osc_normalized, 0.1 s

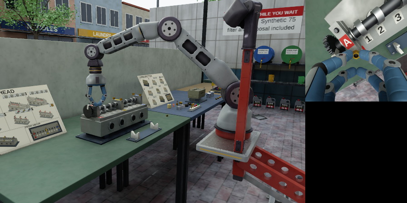R 888 300 199, -6 4 -100, -58 -81 0, 8, tips 19 -12 146, 18 13 146, -18 7 144, -18 -6 144. Base. Camera 57 1088 441, 53 -83 -20, -84 -54 2

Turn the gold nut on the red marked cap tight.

[0.006, 0.003, 0.003, -0.001, 0.000, -0.057, 1.00, 0.000, 0.000, 0.000, 0.000, 0.000, 0.000, 0.000, 0.000, 0.000, 0.000, 0.000, 0.000, 0.000, 0.000, 0.000]
